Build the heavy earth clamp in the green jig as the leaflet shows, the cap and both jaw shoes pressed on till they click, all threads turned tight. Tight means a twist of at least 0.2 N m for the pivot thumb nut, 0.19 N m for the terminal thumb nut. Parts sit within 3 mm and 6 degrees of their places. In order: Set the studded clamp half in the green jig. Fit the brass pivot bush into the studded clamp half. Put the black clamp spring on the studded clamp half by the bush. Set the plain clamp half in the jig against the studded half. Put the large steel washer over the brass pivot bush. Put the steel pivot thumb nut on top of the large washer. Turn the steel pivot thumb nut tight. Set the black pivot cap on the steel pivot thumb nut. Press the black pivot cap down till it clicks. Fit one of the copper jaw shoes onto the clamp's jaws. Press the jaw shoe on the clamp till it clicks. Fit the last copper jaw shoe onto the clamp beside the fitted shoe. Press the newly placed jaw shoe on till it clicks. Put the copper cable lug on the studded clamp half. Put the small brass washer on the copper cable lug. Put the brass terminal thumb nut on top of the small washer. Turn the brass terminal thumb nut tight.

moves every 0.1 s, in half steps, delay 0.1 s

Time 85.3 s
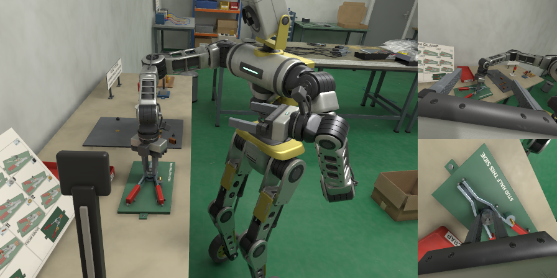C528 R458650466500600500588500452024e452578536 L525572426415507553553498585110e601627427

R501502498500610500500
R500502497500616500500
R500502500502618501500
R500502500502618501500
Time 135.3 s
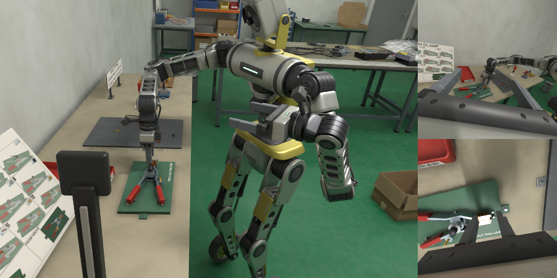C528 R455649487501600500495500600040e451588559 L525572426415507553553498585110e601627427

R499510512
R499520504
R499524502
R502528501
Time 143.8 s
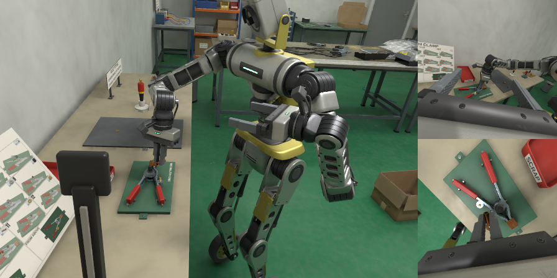C528 R467639459494599491404497527011e459597534 L525572426415507553553498585110e601627427

R507516445514446495500
R504518458511458496500
R502520477506476495500
R502520491505490496500
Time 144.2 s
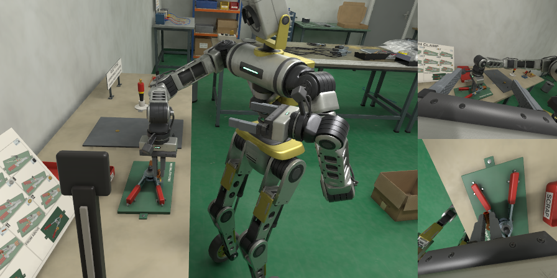C528 R468642450499600498400499497011e463594524 L525572426415507553553498585110e601627427

R500514497
R500504500
hold
hold
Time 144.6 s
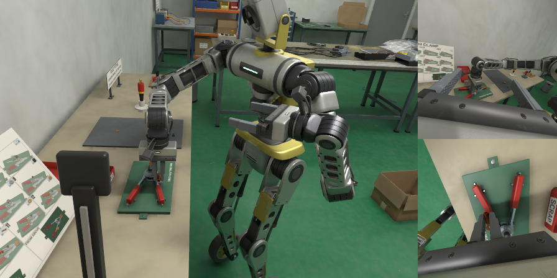C528 R468645449500600500400500495011e464594522 L525572426415507553553498585110e601627427

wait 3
R500502500
R500508500
R503512500
R503512500
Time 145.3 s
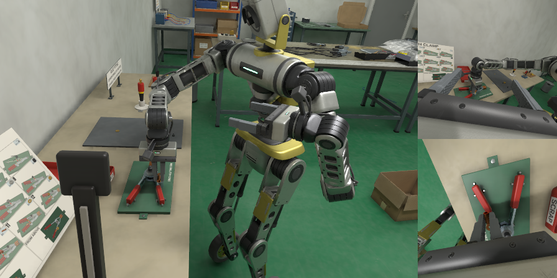C528 R469646449500600500400500495011e465594522 L525572426415507553553498585110e601627427

R500510500
R500510500
R500512500
R500512500
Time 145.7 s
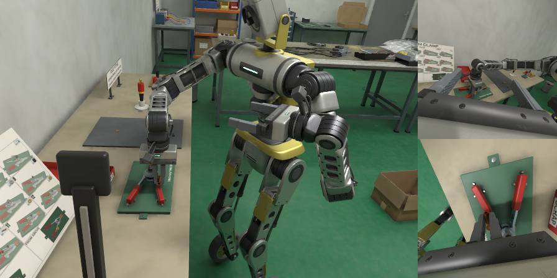C528 R469648449500600500400500495011e465595522 L525572426415507553553498585110e601627427

R500510500
R500510500
R500512500
R500510500
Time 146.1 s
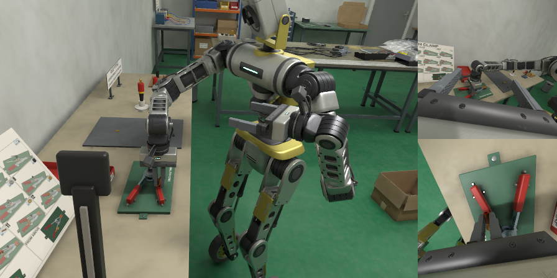C528 R469651449500600500400500495011e466596522 L525572426415507553553498585110e601627427

R500506500
hold
hold
R500502500500500500513
hold
